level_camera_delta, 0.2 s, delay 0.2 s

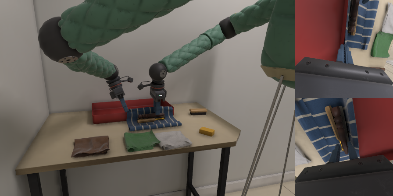R 47 363 1013, -2 100 9, -25 -9 96, 24. L -110 352 1006, 38 91 -15, 17 -23 -96, 1. Base. Camera 417, 0 28 96, 100 0 0

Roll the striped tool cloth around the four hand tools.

R505485499 L500500500500500500499 B500500500
